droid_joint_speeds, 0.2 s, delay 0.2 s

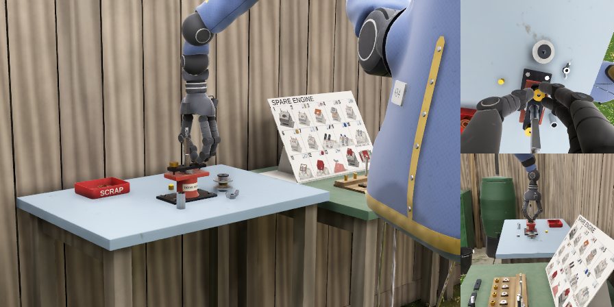R joints 8 124 -51 106 -44 25 -27, 356 -859 915, -3 5 -100, -56 83 5, 10, tips 0 -17 176, 15 12 176, -15 18 178. Torso joints 648. Base. Camera 773 1176 1322, -24 -95 -19, -97 24 1

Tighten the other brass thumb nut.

[0.13, -0.05, -0.02, 0.01, -0.10, -0.07, 0.66, 1.00, 0.000, 0.000, 0.000, 0.000, 0.005, 0.003, 0.000, 0.000, 0.000, 0.000, 0.000, 0.000, 0.00]
